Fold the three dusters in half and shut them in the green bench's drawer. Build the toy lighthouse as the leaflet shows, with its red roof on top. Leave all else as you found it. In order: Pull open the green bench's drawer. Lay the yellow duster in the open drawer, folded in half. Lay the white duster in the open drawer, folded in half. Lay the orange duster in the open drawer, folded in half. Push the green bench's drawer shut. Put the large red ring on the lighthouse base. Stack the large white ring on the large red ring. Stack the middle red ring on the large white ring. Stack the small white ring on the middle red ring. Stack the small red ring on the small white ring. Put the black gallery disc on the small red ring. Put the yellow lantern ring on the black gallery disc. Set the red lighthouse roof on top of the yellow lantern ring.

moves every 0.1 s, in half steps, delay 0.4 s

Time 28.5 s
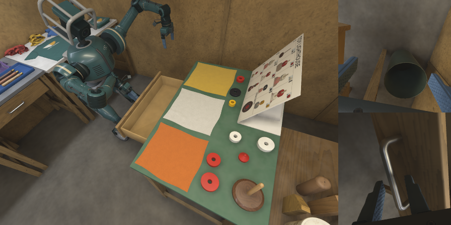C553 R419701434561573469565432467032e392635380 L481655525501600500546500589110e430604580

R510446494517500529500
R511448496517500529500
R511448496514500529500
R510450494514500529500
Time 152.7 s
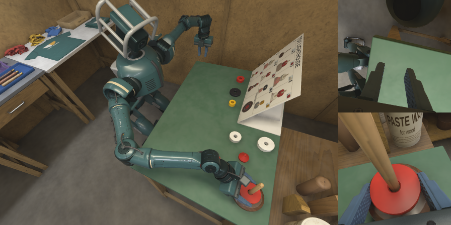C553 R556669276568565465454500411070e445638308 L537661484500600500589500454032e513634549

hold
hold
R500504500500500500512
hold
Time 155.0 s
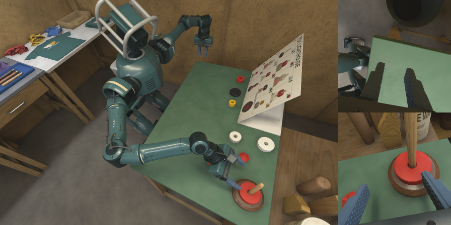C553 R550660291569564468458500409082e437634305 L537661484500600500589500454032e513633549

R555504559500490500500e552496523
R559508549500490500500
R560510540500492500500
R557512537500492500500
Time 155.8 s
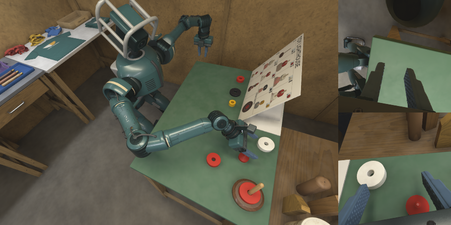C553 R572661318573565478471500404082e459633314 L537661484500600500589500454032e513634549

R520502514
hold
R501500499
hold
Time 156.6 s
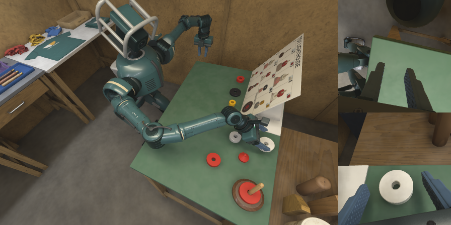C553 R585664326575564482477500403082e470635322 L537661484500600500589500454032e513634549

R516532500
R514534498
R511532498
R508530501
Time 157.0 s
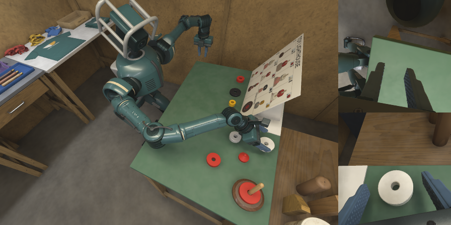C553 R586666326575564482477500403082e471636323 L537661484500600500589500454032e513634549

R506526500
R503514497
R501506499
hold
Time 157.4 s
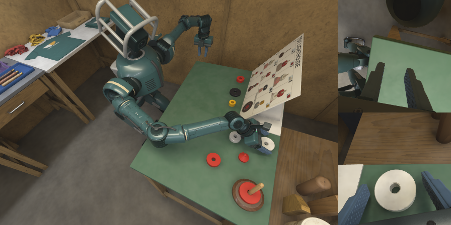C553 R589672326575564482477500403082e474639325 L537661484500600500589500454032e513634549

hold
R500500500500500500493
hold
hold
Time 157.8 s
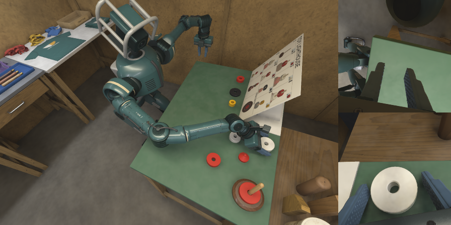C553 R590676326575564482477500403082e474641326 L537661484500600500589500454032e513634549

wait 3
R500500500500500500493
hold
R500500500500500500493
hold
R500500500500500500493
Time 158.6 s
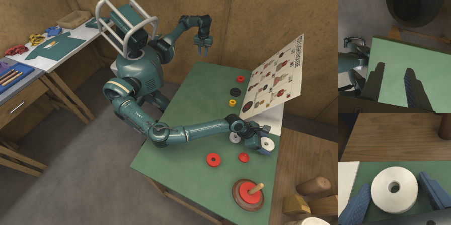C553 R590676326575564482477500403075e474641326 L537661484500600500589500454032e513634549

hold
hold
hold
R500484500
R500468500
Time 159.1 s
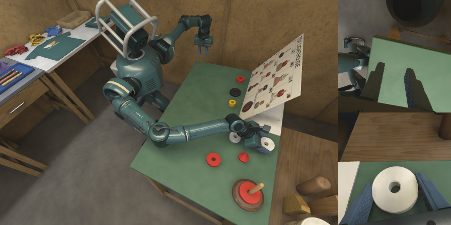C553 R590676326575564482477500403064e474641326 L537661484500600500589500454032e513634549

R499454499
R496452496
R491450490500502500500
R485450484500504500500
R479450473500504500500
R475448466500506500500
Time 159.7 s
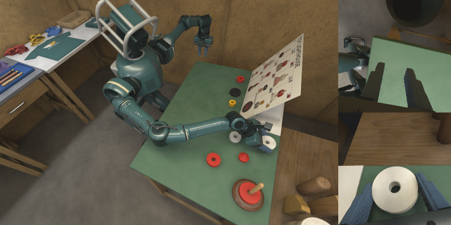C553 R590670325575564482477500403064e474638326 L537661484500600500589500454032e513634549

R470446460500508500500e477470483
R467444460500508500500e474466483
R464444457500508500500
R466444458501506501500
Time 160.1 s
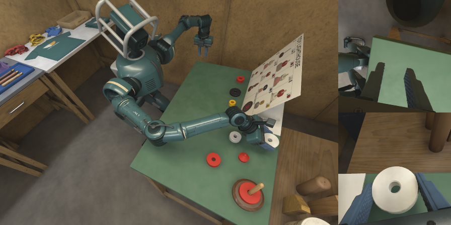C553 R588661323574564481475500403064e472634324 L537661484500600500589500454032e513634549

R464442457500506500500
R465440454500508500500
R466442455500508500500
R466446453500508500500
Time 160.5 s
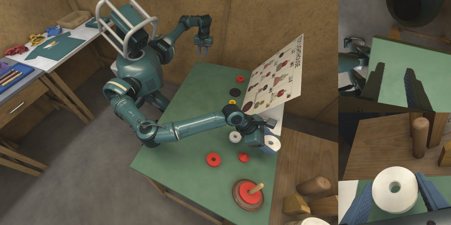C553 R581650315573564477470500404064e466627320 L537661484500600500589500454032e513634549

R465462448500508500500
R464476441500508500500
R465490440500508500500
R468496440500506500500
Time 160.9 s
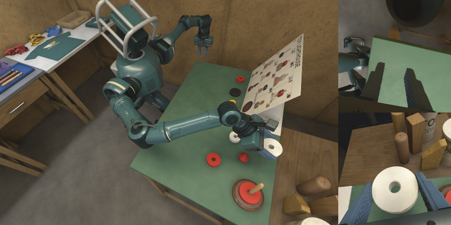C553 R573636304572564473465500406064e461622318 L537661484500600500589500454032e513634549

R470498441500506500500
R471500443500506500500
R473502452500506500500
R477504459500506500500
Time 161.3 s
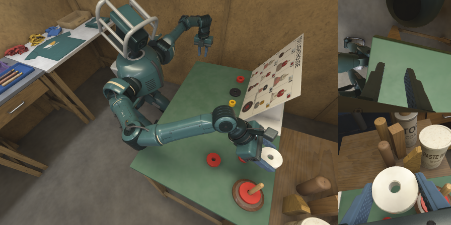C553 R566630292570564469460500409064e456621315 L537661484500600500589500454032e513634549

R483510469
R489514478
R495510488
hold
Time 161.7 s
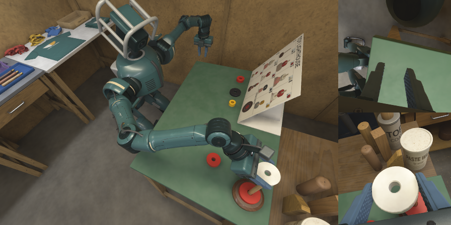C553 R559630280569564466456500410064e453622313 L537661484500600500589500454032e513634549

hold
hold
R500504500
R500508500
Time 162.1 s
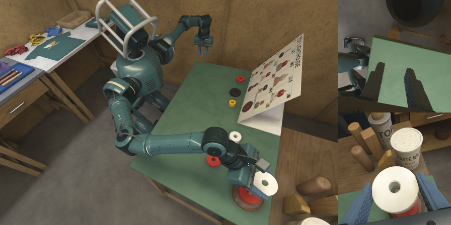C553 R557632276568564465454500411064e451623312 L537661484500600500589500454032e513634549

R500512500
R500514500
R500520500
R499526499
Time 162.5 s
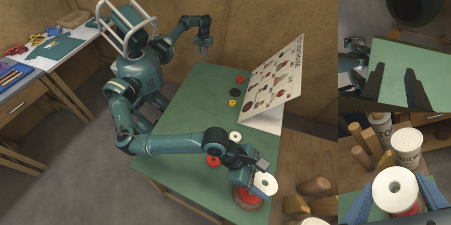C553 R557632276568564465455500411064e451623312 L537661484500600500589500454032e513634549

R499534499
R500538500
R501542501
R500546500
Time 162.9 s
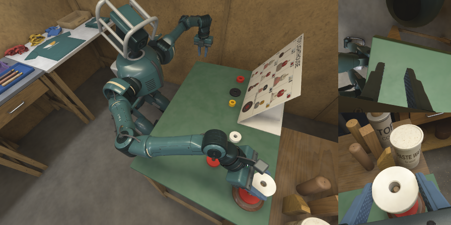C553 R557636276568564465455500411064e450625311 L537661484500600500589500454032e513634549

R499548499
R500548500
R501546501
R499546501
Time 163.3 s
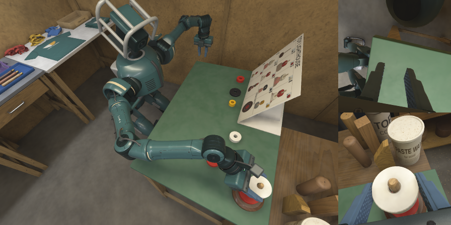C553 R557643276568564465455500411064e448628310 L537661484500600500589500454032e513634549

R499542499
R499540499
R501536501e496506498
R500530503
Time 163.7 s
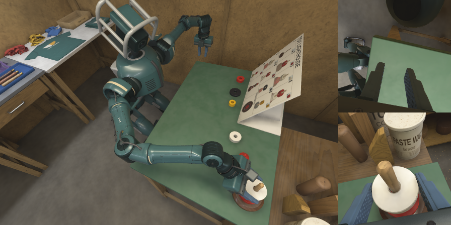C553 R557655276568564465455500411064e447633309 L537661484500600500589500454032e513634549

R500518500
R499514499
R500510500
R500508500
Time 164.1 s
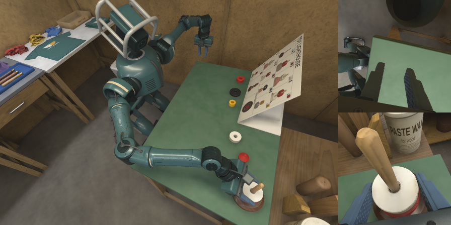C553 R557663276568564465455500411064e446636308 L537661484500600500589500454032e513634549

hold
hold
R500504500500500500512
R500502500
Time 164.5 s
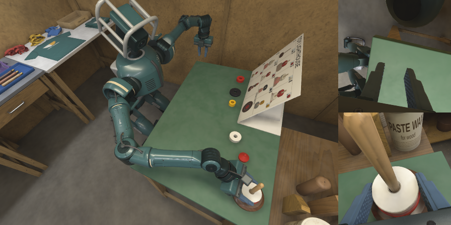C553 R557665276568564465455500411064e445636308 L537661484500600500589500454032e513634549

hold
hold
hold
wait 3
R484494509
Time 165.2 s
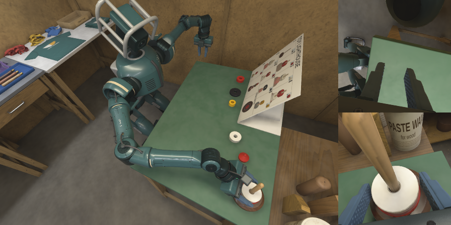C553 R557666276568564465455500411076e445636308 L537661484500600500589500454032e513634549

R466488516
R453480523
R449482529
R448486541
R447494552501498501500
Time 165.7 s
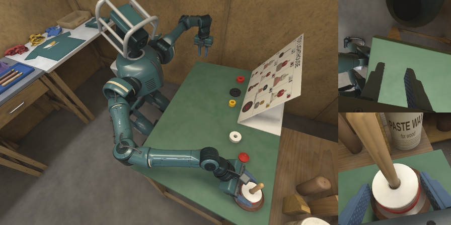C553 R555665277568564465455500411076e444636307 L537661484500600500589500454032e513633549

R451500565501494501500
R453504571500494500500
R455506572500494500500
R456508568500494500500
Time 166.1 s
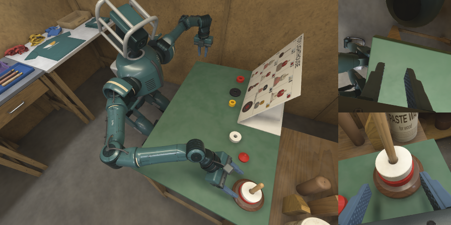C553 R544662284569564465455500411076e433636305 L537661484500600500589500454032e513633549

R459508563501494501500
R464508559501494501500
R470506551e477494501
R474504539500496500500
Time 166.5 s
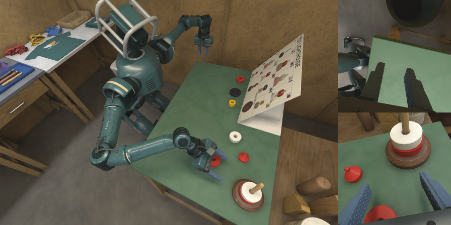C553 R534662298570564468458500409076e423636303 L537661484500600500589500454032e513633549

R486500523
hold
R501502501
hold
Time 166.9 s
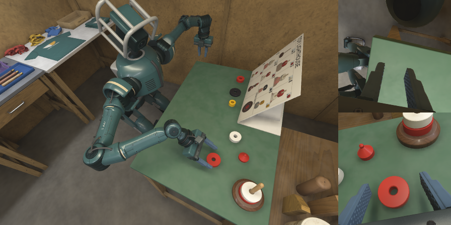C553 R527664309571564470461500408076e416636304 L537661484500600500589500454032e513634549

hold
R504506499
R509512498
R512520495
R513524494
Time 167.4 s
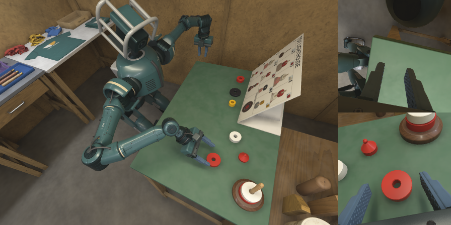C553 R525664312571564471462500407076e415636304 L537661484500600500589500454032e513634549

R513526494
R513528494
R510528496
R509528498
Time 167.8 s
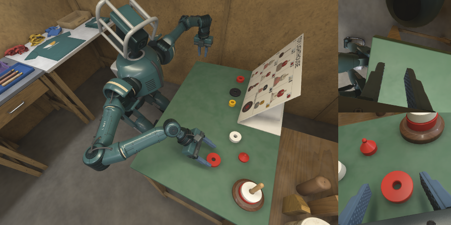C553 R526666312571564471462500407076e416637303 L537661484500600500589500454032e513634549

R506522498
R503518497
R501510499
hold
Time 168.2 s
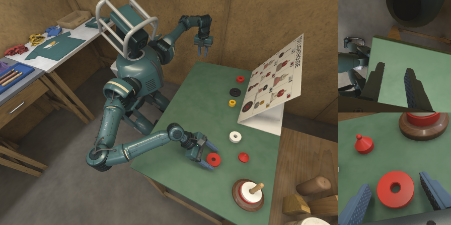C553 R529672310571564471462500407076e418639303 L537661484500600500589500454032e513634549

hold
hold
R500500500500500500493
hold
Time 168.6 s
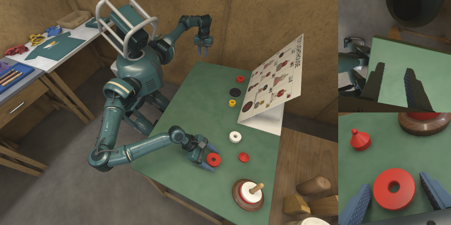C553 R530676310571564471462500407076e419640303 L537661484500600500589500454032e513634549

hold
R500500500500500500493
hold
R500500500500500500493
hold
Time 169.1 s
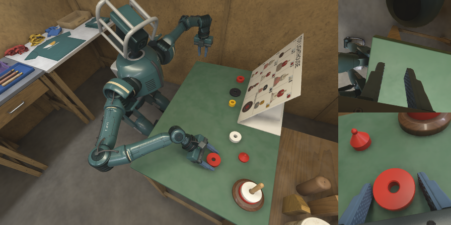C553 R530676310571564471462500407069e419640303 L537661484500600500589500454032e513634549

R500500500500500500493
hold
hold
hold
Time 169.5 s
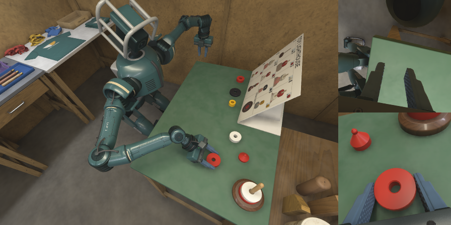C553 R530676310571564471462500407059e419640303 L537661484500600500589500454032e513634549

hold
R500484500
R500466500
R501452499
R503448497
R506444492
R511438485500502500500e511476501
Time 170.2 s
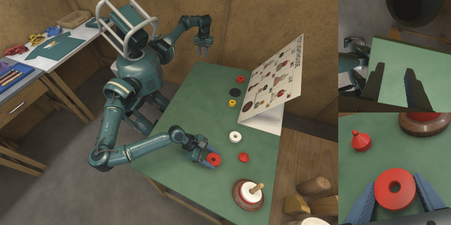C553 R530675310571564471462500407058e419640303 L537661484500600500589500454032e513634549

R515434478500504500500e517474501
R517432474500504500500e524476503
R519432470500504500500e524478503
R520428469500504500500e528472505
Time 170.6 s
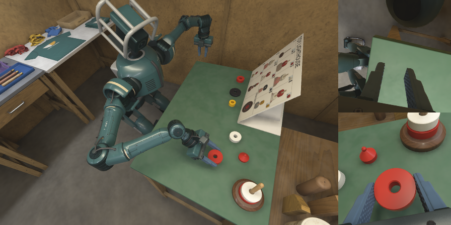C553 R531663309571564471462500407058e420637303 L537661484500600500589500454032e513634549

R522426467500504500500
R523428466499504499500
R527438458499504499500
R533452450
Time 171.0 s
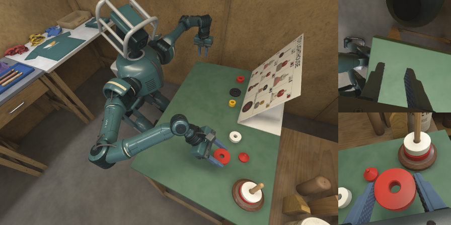C553 R535648303570564469460500409058e424632304 L537661484500600500589500454032e513634549

R539466444500504500500
R542474444
R541486447
R543494452499502499500
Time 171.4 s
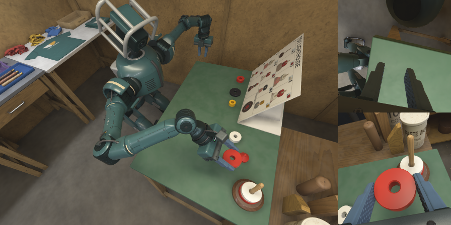C553 R540634295569564467457500410058e431626305 L537661484500600500589500454032e513634549

R542502457
R538506464499504499500
R529512472
R520516480
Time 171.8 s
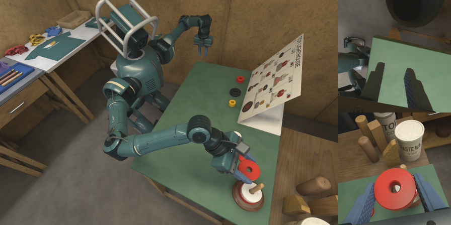C553 R549630283569565466456500410058e441624308 L537661484500600500589500454032e513634549

R509510489500500500500
hold
hold
hold
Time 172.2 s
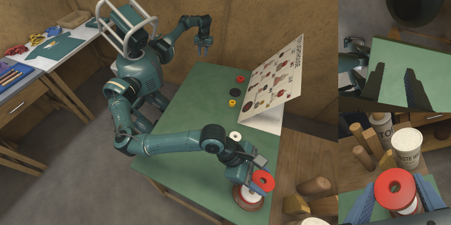C553 R556631277568564465454500411058e449623311 L537661484500600500589500454032e513634549

R500504500
R501508501
R500512500
R500516500
R500522500
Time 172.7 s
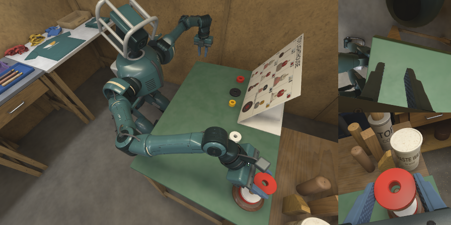C553 R557632276568564465454500411058e451624311 L537661484500600500589500454032e513634549

R500528500
R500532500
R500538500
R500542500
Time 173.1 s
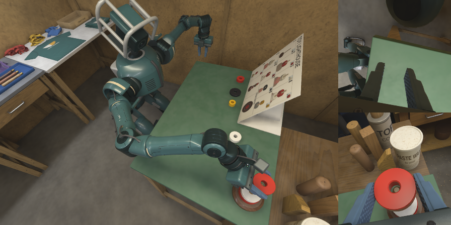C553 R557635276568564465454500411058e450625311 L537661484500600500589500454032e513634549

R500544500
R500546500
R500546500
R500544500
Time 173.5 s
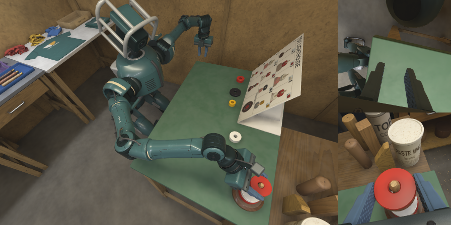C553 R557642276568564465454500411058e449628310 L537661484500600500589500454032e513634549

R500540500
R500536500
R500530500
R499520501
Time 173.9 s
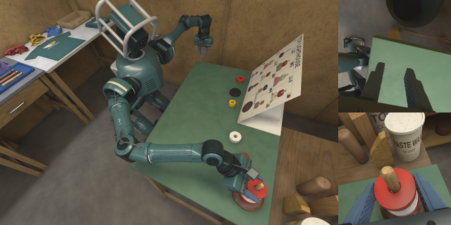C553 R557652276568564465454500411058e447632309 L537661484500600500589500454032e513634549

R500512500e494496500
R500508500e497496500
R500506500
hold
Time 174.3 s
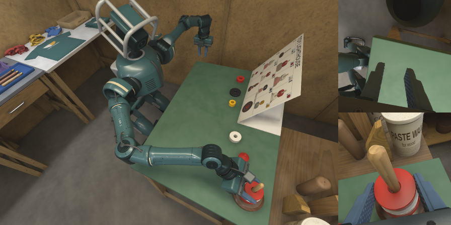C553 R557659276568564465454500411058e446635308 L537661484500600500589500454032e513634549

hold
R500502500501500501512
hold
R500500500500500500500
hold
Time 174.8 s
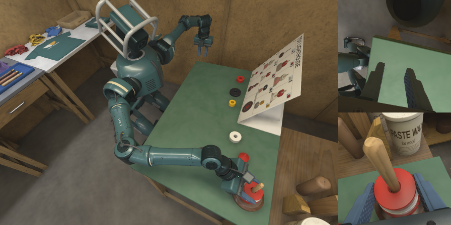C553 R557660276568564465454500411058e446635308 L537661484500600500589500454032e513634549

hold
hold
hold
hold
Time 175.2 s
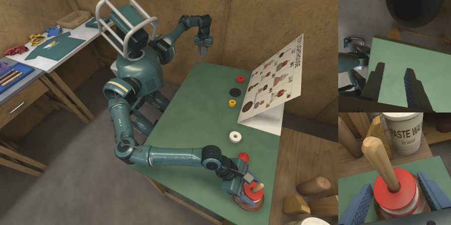C553 R557661276568564465454500411070e446635308 L537661484500600500589500454032e513634549

R485496508
R471490515
R459484520
R456484526
R461486534500498500500
R473490545500496500500
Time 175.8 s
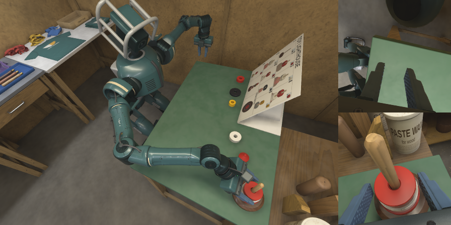C553 R555660277568564465454500411070e445635308 L537661484500600500589500454032e513634549

R491500559501494501500
R507508571501492501500
R515514580500492500500
R516512585500492500500
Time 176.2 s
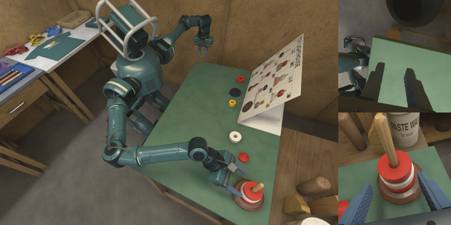C553 R547657283569564465455500411070e435634305 L537661484500600500589500454032e513634549

R516512585500490500500e520498504
R518512583500490500500e524494506
R516512582500490500500
R515512580500492500500
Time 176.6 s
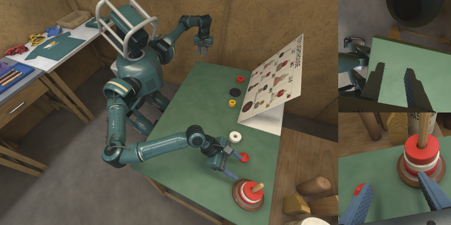C553 R548658298570564469460500409070e435635305 L537661484500600500589500454032e513634549

R514512576500492500500
R514510570501492501500
R512508564501492501500
R512508559500494500500
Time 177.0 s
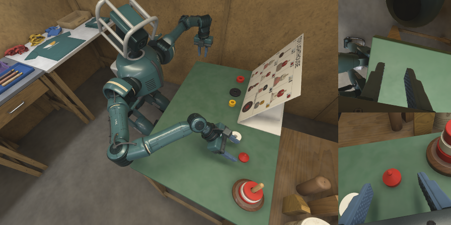C553 R551661316572564474466500406070e440634306 L537661484500600500589500454032e513634549

R510508550500494500500
R507506542500494500500e517496507
R503502524
R502500509
